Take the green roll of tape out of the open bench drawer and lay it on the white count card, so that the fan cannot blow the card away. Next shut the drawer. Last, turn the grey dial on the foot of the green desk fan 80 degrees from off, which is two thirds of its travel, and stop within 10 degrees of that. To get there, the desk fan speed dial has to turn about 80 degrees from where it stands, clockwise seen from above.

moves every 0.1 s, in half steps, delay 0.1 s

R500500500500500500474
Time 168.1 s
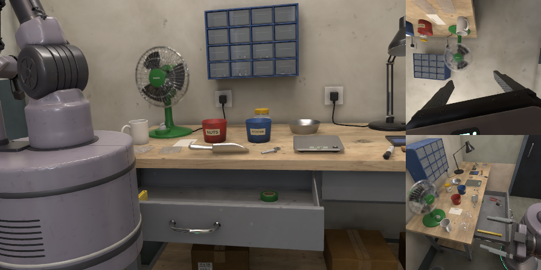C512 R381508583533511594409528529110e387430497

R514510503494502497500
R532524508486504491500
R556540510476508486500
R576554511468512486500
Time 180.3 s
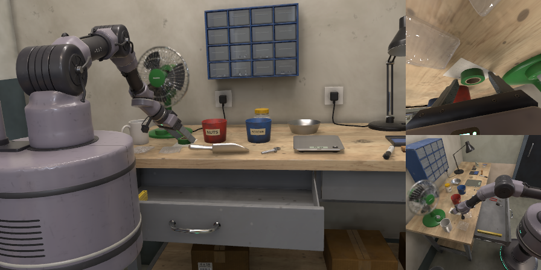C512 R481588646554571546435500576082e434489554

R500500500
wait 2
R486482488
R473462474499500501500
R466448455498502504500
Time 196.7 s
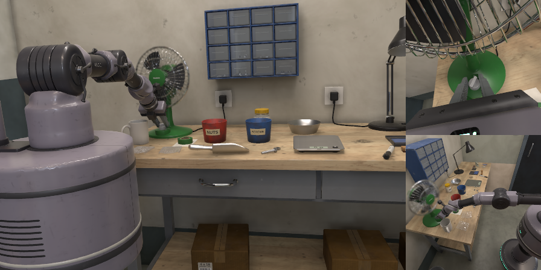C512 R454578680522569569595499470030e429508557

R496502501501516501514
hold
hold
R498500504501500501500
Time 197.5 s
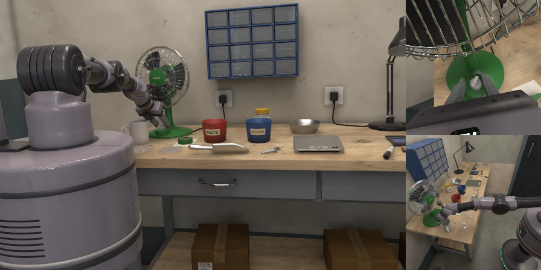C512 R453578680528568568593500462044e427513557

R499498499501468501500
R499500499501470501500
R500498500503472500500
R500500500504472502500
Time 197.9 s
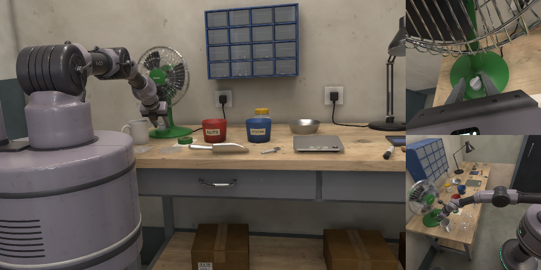C512 R453578680511568573599500485044e433505556

R499498501504470502500
R499498501507468502500
R497500500510466502500
R499498501510466502500
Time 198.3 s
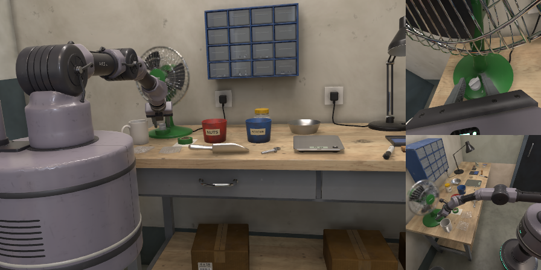C512 R453578680495565576600500507044e439507555

R499498501510472502500
R499500499506482503500
hold
R499500499501498501500e501510501
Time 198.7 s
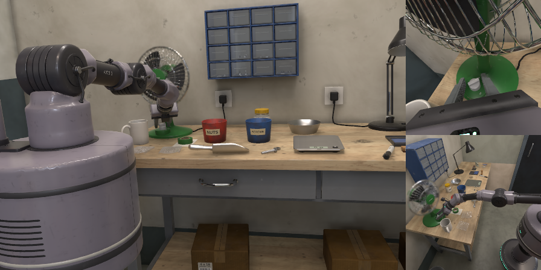C512 R452578680480561577597500526044e444519553

R499500501501500501460
R499500501501500501460
R500500500500500500460
R500500500
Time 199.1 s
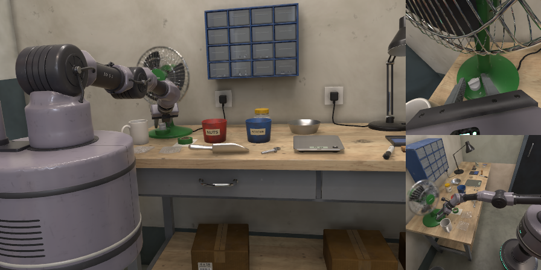C512 R452578680479560577596500526044e444520552

R500500500500500500462
hold
hold
R499500501500504500500e498472507
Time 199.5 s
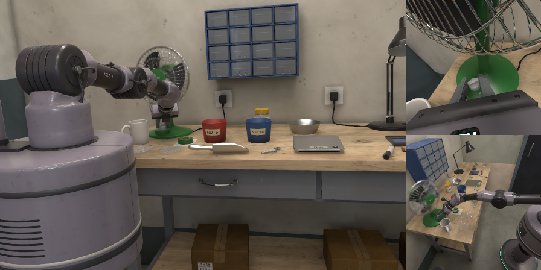C512 R452578680479560577597500526031e444520552

R499500501497512500500
R499500501493518498500
R499500501492522497500
R499500501493524498500
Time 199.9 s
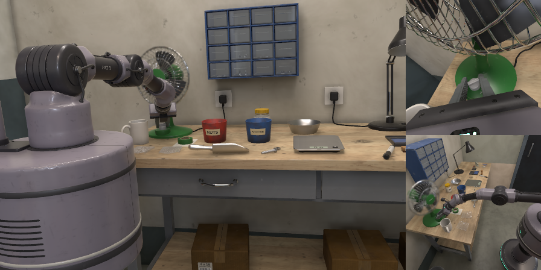C512 R453578680488563577599500515031e442511554

R499500501493526498500
R499500501494524500500
R499500501497522500500
R497500503497520500500
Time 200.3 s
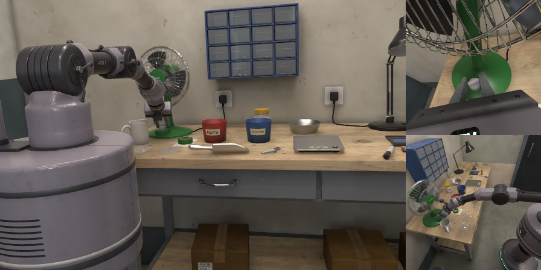C512 R453578680504566575600500495031e437504556

R497500503497520500500
R497500503499522501500
R496500504499522501500
R496500504499524501500
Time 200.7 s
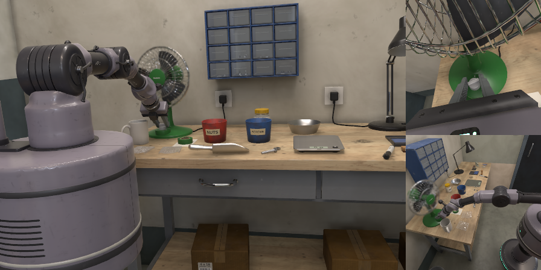C512 R454578680517568571597500477031e432505556

R496500504500524500500
R496500504503520500500
R496500504503516500500
R496500504501508501500
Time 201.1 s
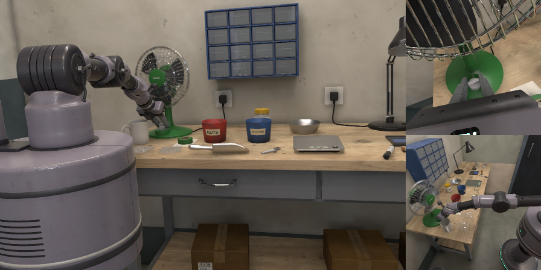C512 R454578679529568567592500460031e427511557

hold
hold
hold
R499500501500500500500
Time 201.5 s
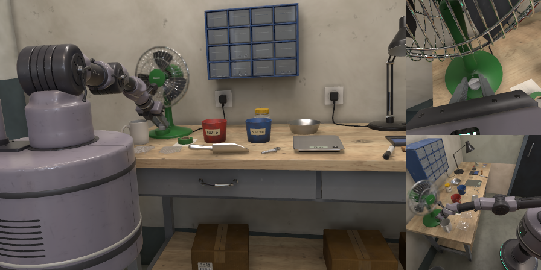C512 R454578679530569566591500458031e426516556

hold
hold
hold
R500500500
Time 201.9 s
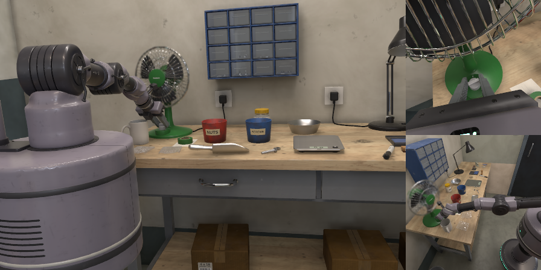C512 R454578679531569566591500458031e426516556

hold
hold
hold
hold
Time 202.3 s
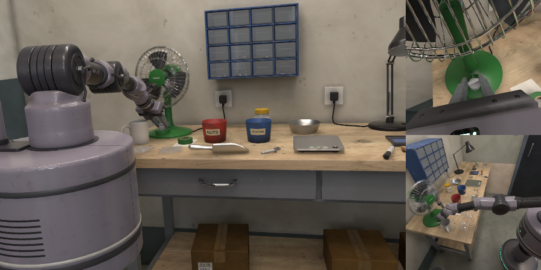C512 R454578679531569566591500458031e426515557

R500500500500500500517
hold
hold
hold
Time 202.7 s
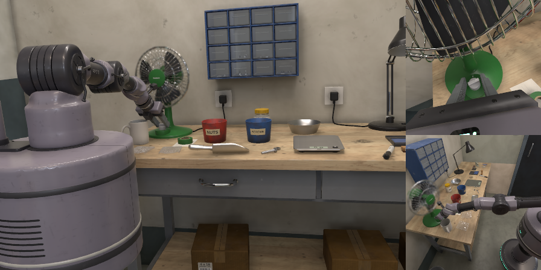C512 R454578679531569566591500458048e426515557

hold
hold
R499498499
R494494497497502500500
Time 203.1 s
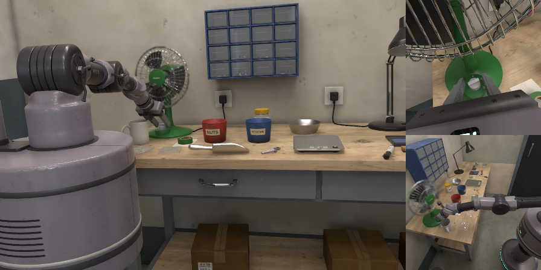C512 R454578679531569566591500458048e426515557

R492486491
R491482481496502498500
R490472474494502497532
R487468471494502497500
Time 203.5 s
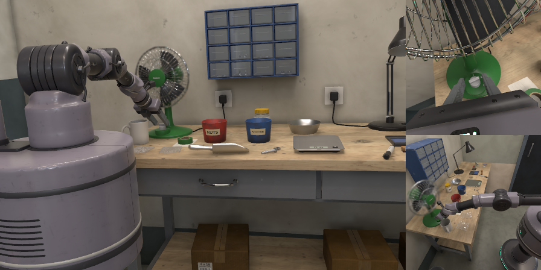C512 R452574677532570564590498457048e425505557

R487466468496502498500
R486460464
R484456463500500500500
R483456461501500499500
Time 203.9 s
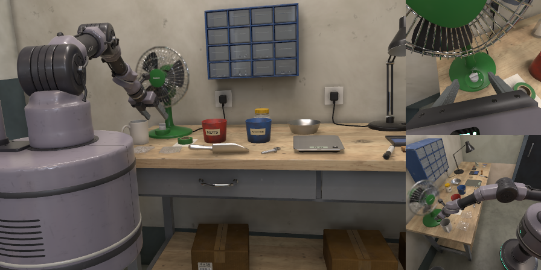C512 R449566670533570563590496457080e423487555

R482456460503500500500
R481456463503498503500
R485464470503498506500
R491476478
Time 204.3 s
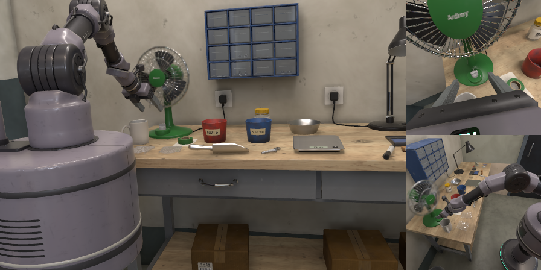C512 R445556662532568566591498458080e421470549

R495486486501500501500
hold
hold
hold
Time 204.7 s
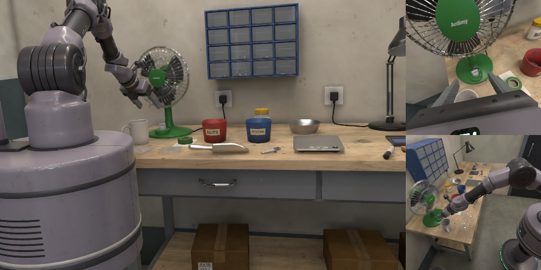C512 R444553659531568567591500458080e421464547

R500500500
hold
hold
hold
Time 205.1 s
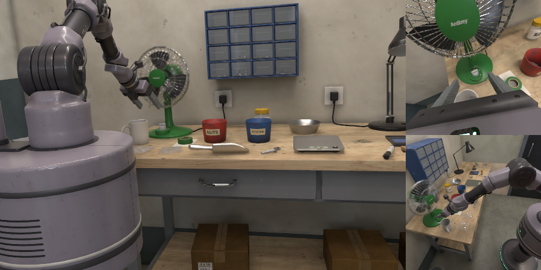C512 R444554659531568567591500458080e421464547

hold
hold
hold
hold
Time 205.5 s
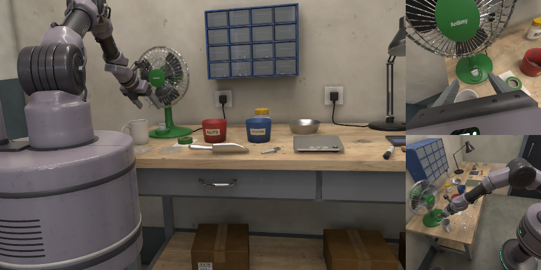C512 R444554659531568567591500458080e421464547

hold
hold
hold
hold
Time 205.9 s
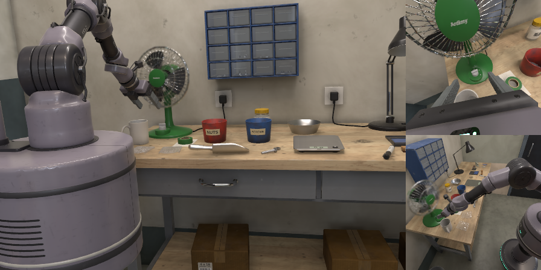C512 R444554659531568567591500458080e421464547

hold
hold
hold
hold
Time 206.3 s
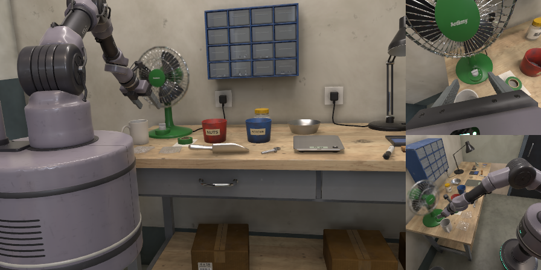C512 R444554659531568567591500458080e421464547

hold
hold
hold
hold
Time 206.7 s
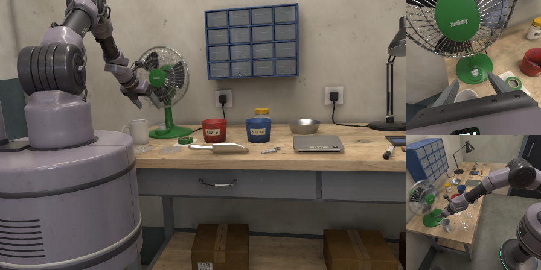C512 R444554659531568567591500458080e421464547

hold
hold
hold
hold
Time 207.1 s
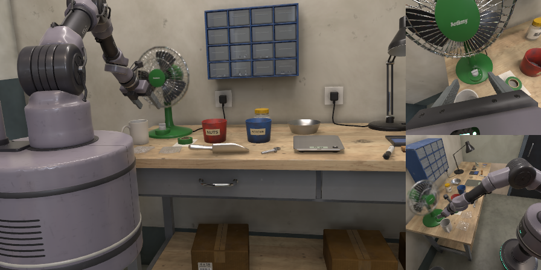C512 R444554659531568567591500458080e421464547

hold
hold
hold
hold
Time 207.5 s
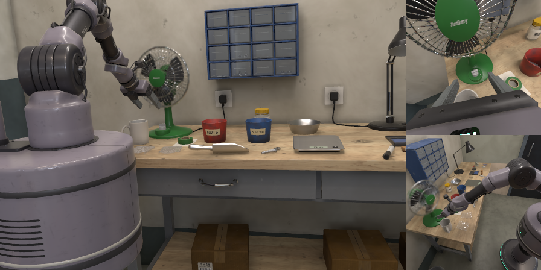C512 R444554659531568567591500458080e421464547

hold
hold
hold
hold
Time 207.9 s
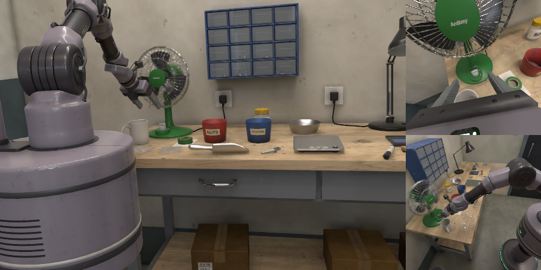C512 R444554659531568567591500458080e421464547

hold
hold
hold
hold
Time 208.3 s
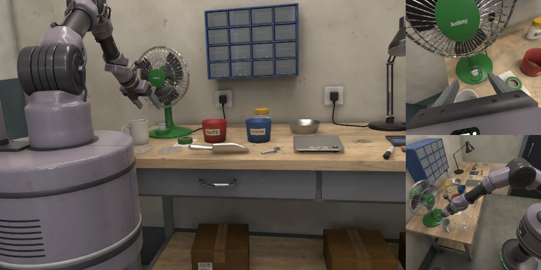C512 R444554659531568567591500458080e421464547

hold
hold
hold
hold
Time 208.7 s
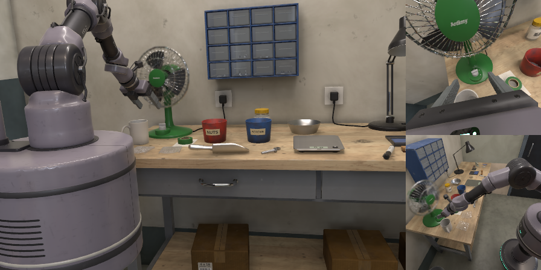C512 R444554659531568567591500458080e421464547

hold
hold
hold
hold
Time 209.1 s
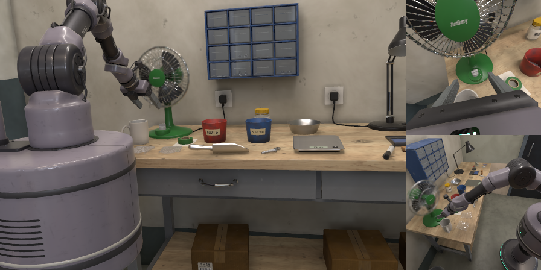C512 R444554659531568567591500458080e421464547

hold
hold
hold
hold
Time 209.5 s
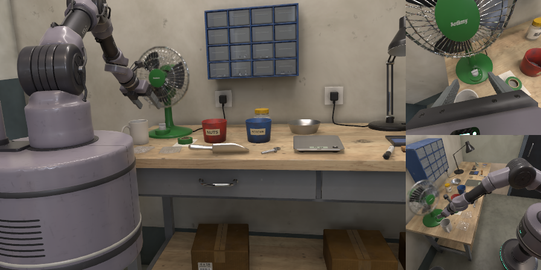C512 R444554659531568567591500458080e421464547

hold
hold
hold
hold
